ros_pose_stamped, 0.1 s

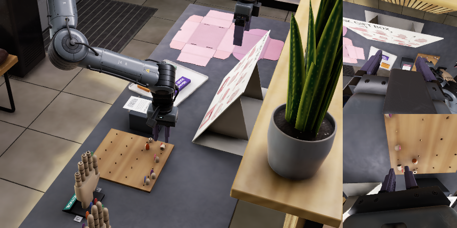R 399 -303 73, 0 1 -100, -99 -15 0, 27. L 575 -54 377, 0 0 -100, 0 -100 0, 94. Base. Camera 821 -1441 1163, -25 73 -63, 94 35 3
right_pose: {position: {x: 0.3989, y: -0.3030, z: 0.0727}, orientation: {x: -0.760, y: 0.650, z: 0.004, w: 0.002}}
right_gripper: {position: 0.0268}
left_pose: {position: {x: 0.5753, y: -0.0537, z: 0.3766}, orientation: {x: -1.000, y: 0.000, z: 0.000, w: 0.000}}
left_gripper: {position: 0.0940}
base: {forward: 0.0000, left: 0.0000, turn_left: 0.000}

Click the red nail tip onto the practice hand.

right_pose: {position: {x: 0.4008, y: -0.2995, z: 0.0647}, orientation: {x: -0.760, y: 0.650, z: 0.002, w: 0.002}}
left_pose: {position: {x: 0.5752, y: -0.0540, z: 0.3766}, orientation: {x: -1.000, y: 0.000, z: 0.000, w: 0.000}}
